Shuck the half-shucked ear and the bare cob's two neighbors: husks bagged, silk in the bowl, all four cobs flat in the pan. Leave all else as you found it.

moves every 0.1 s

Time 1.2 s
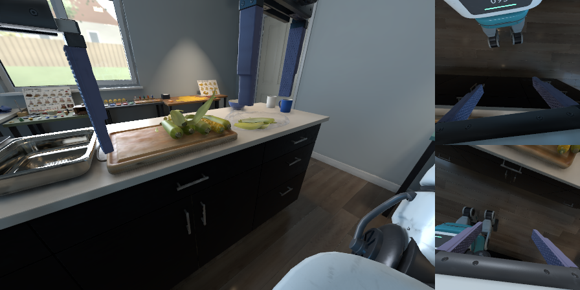C526 R528511322500600500572500569128e586479291 L454522282500600500428500431128e442474210 E456526

hold
R500498500 L500498500
R500494500e500494500 L500494500e500494500
R500488500e501487500 L500488500e500487500
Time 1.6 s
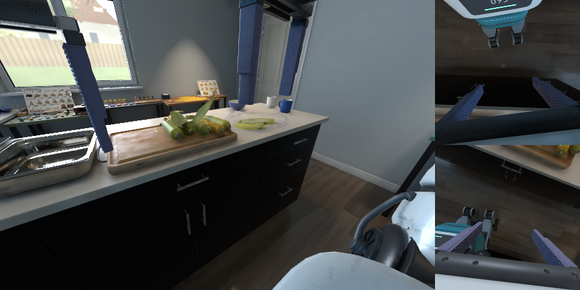C526 R528510322500600500572500569128e586480291 L454522282500600500428500431128e442475210 E456526

R500483500e501482500 L500483500e500481500
R500479500e500479500 L500478500e500480500
R500474500e498478500 L500474500e501479501
R500474500e498478500 L500475500e501480501
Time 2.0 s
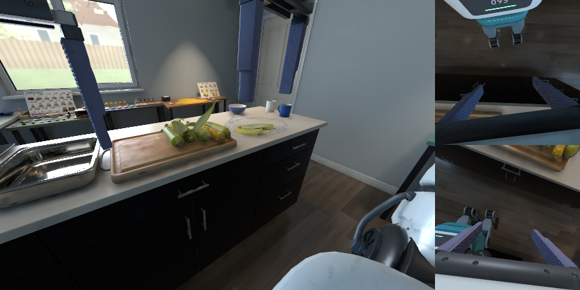C526 R528509322500600500572500569128e586480291 L454521282500600500428500431128e442475211 E456526

R500478500e499479500 L500479500e500480501
R500481500e500480500 L500480500e500480500
R500482500e501480500 L500481500e500480500
R500481500e501480500 L500481500e500480500
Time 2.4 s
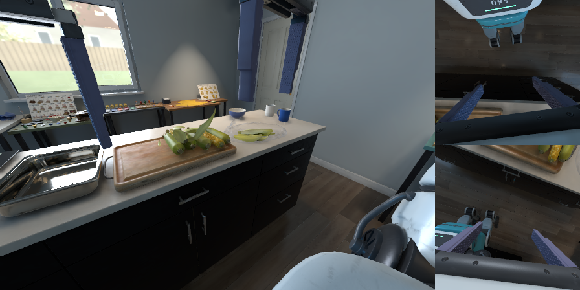C526 R528509322500600500572500569128e585479291 L454521282500600500428500431128e442475211 E456526

R500480500e500480500 L500480500e500480500
R500479500e500480500 L500479500e500480500
R500480500e500480500 L500480500e500480500
R500481500e500480500 L500481500e500480500
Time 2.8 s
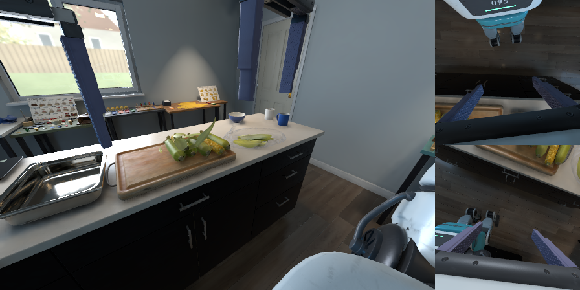C526 R528509322500600500572500569128e585479291 L454521282500600500428500431128e442475211 E456526

R500481500e500480500 L500481500e500480500
R500481500e500480500 L500481500e500480500
R500480500e500480500 L500480500e500480500
R500480500e500480500 L500480500e499480500
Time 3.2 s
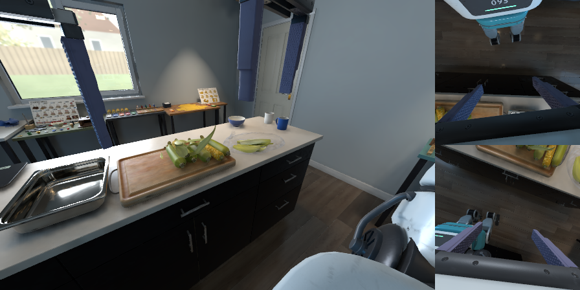C526 R528509322500600500572500569128e585479291 L454521282500600500428500431128e442475211 E456526

R500482500e501481500 L500482500e499480499
R500486500e503482501 L499486500e499480498
R500491500e503488501 L500491500e499485498
hold
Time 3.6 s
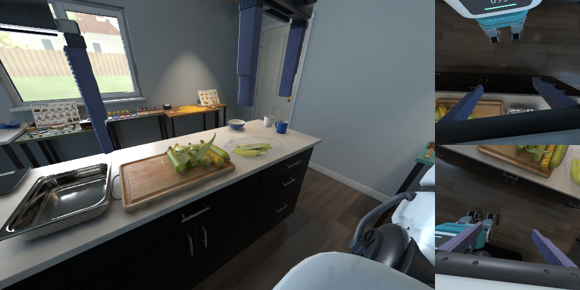C526 R528511322500600500572500569128e586479292 L454523282500600500428500431128e442474210 E456526

L500500500
hold
hold
hold
R500500500500500500460 L488503493500484500460
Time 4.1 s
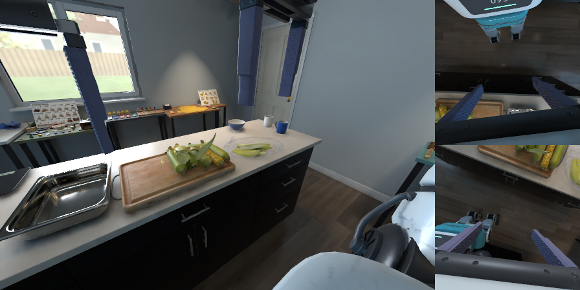C526 R528511322500600500572500569128e586479292 L454523282500600500428500431128e442474210 E456526

R500500500500500500460 L476507486500469500460e485498482
R499500500500500500460 L470508483500464500460e477502481
L470508483500463500500e478503482
R500500501500500500460 L472509483500463500500e479503482
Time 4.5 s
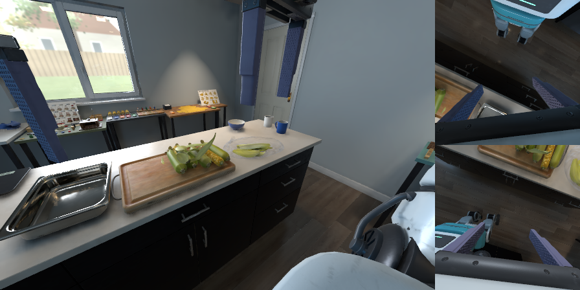C526 R528511322500600500572500569104e587479292 L442526275500600500471500404128e434474202 E456526

R501499500500500500460 L472509484500464500500e479505482
R501499499500500500463 L471509484500464500500e478507483
L471509483500463500460e479507482
L471510483501463500462e479509481
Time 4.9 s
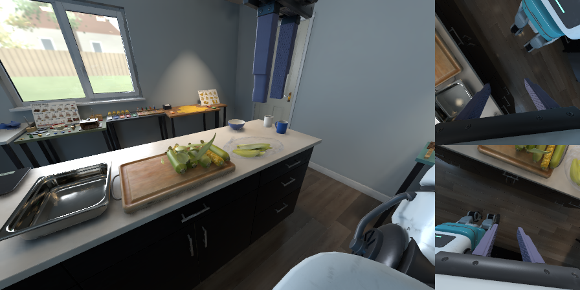C526 R528511322500600500572500569050e587479292 L429530268500600501527501404088e424477194 E456526

L471511484501464500500e481509480
L471512484502464499500e481511479
L472513484502463499500e479515478
R499500500 L471513484503463499500e480516478
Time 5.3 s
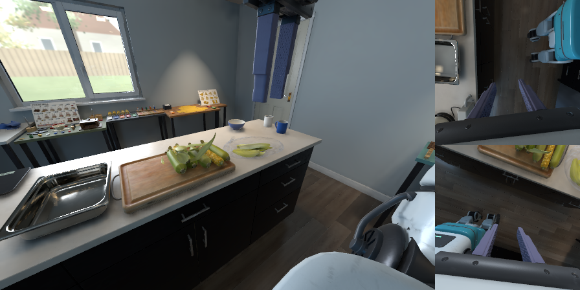C526 R528510322500600500572501569050e587479292 L416536261500600504574502433058e415482184 E456526

L471513484503464500500e482515477
R500500500 L471515484504464500500e482517477
L470516485504464500500e484518476
L469516484505464500500e485519476
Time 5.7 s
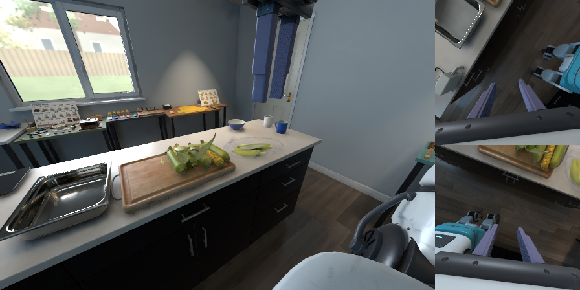C526 R528511322500600500572500569050e586479292 L403542254497600509598504482058e407490174 E456526

L470516484505464500500e485522476
L470516484505464500500e488521478
L469517484505463499500e490521479
L469517484506463500500e492520480
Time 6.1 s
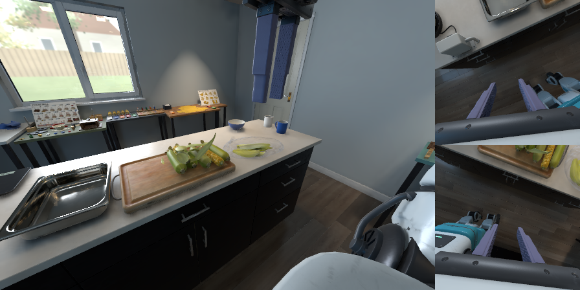C526 R528511322500600500572501569050e586479292 L390550247492599515593502537058e401499164 E456526

L472516485505466500500
L483509490503480500500
hold
L500500500500499500500
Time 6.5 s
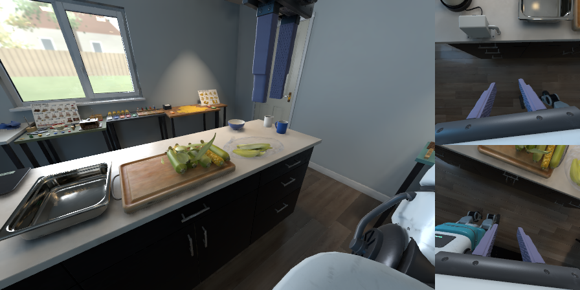C526 R528511322500600500572500569050e586479292 L382554242487598516576499565058e400504159 E456526

hold
hold
hold
B500500495
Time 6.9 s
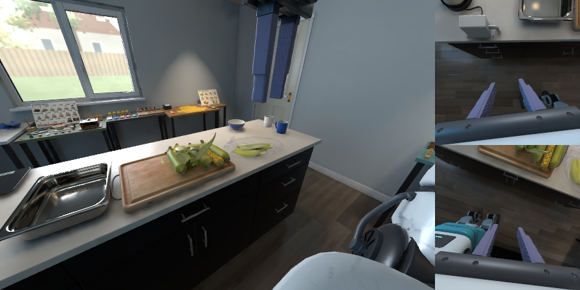C526 R528511322500600500572500569050e586479292 L382554242487598516576499565058e400504159 E456526

B500500486
B500500476
L501499501 B500500467
R501500500 B500500459
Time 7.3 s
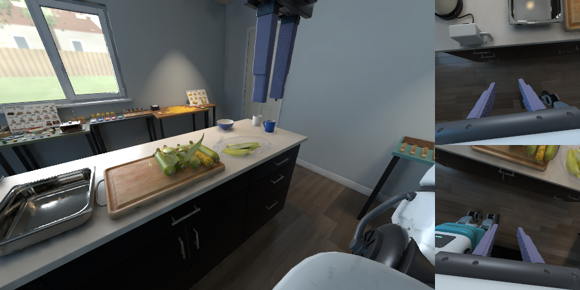C526 R528511322500600500572500569050e585479293 L382554243487598516576499565058e401504157 E456526

L500500501 B500500451
R501500500 B500500443
L500500501 B500500436
B500500431
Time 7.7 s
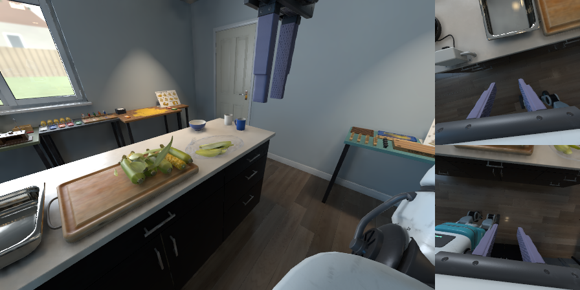C526 R528511322500600500572500569050e585479293 L382554243487598516576499565058e401504156 E456526

B500500427
R501500500 B500500424
B500500422
B500500421
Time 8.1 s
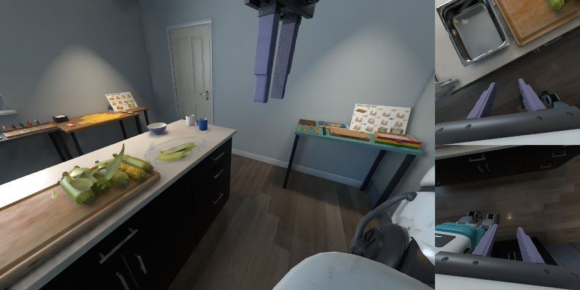C526 R528511322500600500572501569050e584479294 L382554243487598516576500565058e401504156 E456526

B500500422
B500500423
B500500426
B500500430
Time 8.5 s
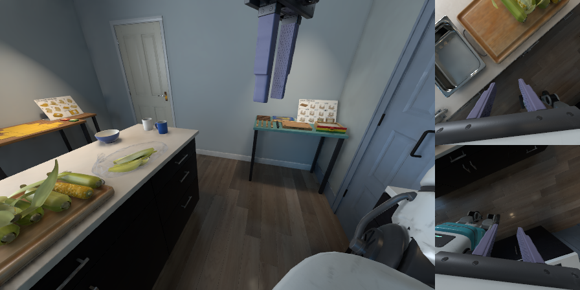C526 R528511322500600500572501569050e585479293 L382554243487598516576500565058e401504156 E456526

B500500435
B500500441
R499500500 B500500448
B500500456
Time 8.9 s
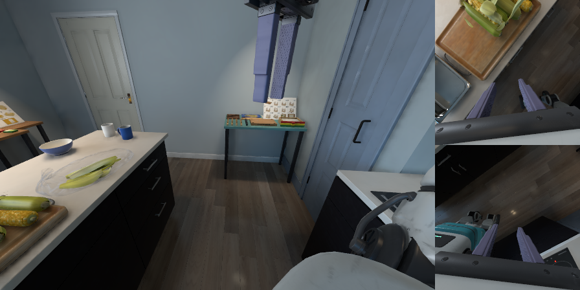C526 R528511322499600500572501569050e585479293 L382554243487598516576500565058e401504157 E456526

B500500464
L500500499 B500500473
B500500483
R499500500 L499500498 B500500492
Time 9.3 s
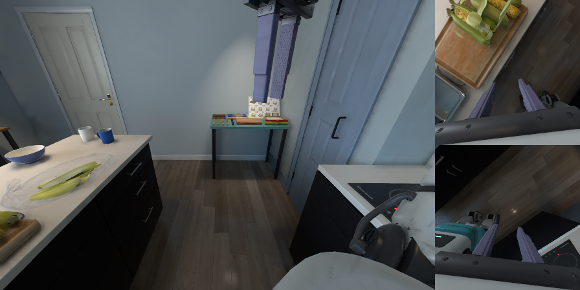C526 R528511322500600500572501569050e586479292 L382554243487598516576500565058e400504159 E456526

L499500499 B503500498
B510500501
B519500501
B528500500
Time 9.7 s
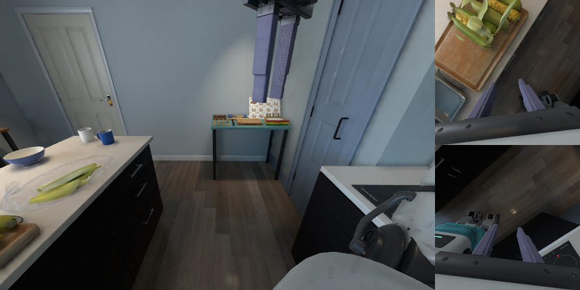C526 R528511322500600500572500569050e587479291 L382554243487598516576499565058e401504158 E456526

B537500500
B544500500
B550500500
B555500500
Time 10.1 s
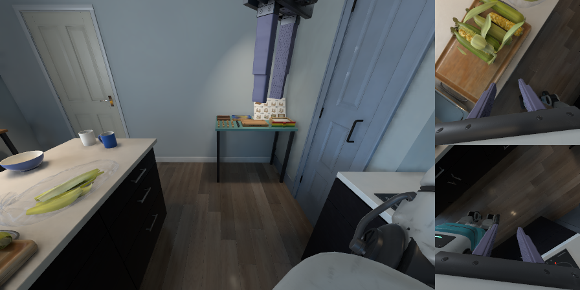C526 R528511322500600500572500569050e589479290 L382554243487598516576499565058e402504157 E456526

B560500500
B563500500
B566500500
B568500500
